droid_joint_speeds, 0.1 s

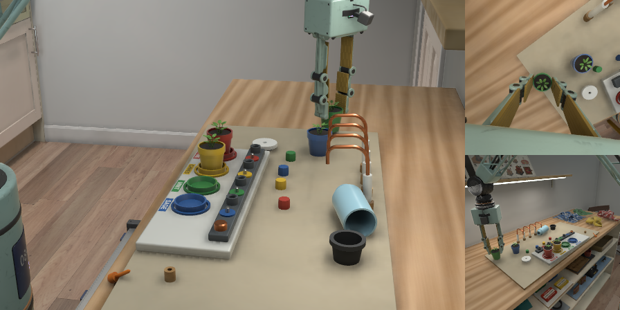R joints -11 36 95 0 49 72, 818 152 944, 0 0 -100, -87 -49 0, 51. Torso joints 31. Base. Camera 348 -1257 1412, 16 91 -37, 98 -17 -1

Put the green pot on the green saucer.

[0.08, -0.24, 0.34, 0.00, -0.09, -0.08, 0.74, 0.000, 0.000, 0.000, 0.00]
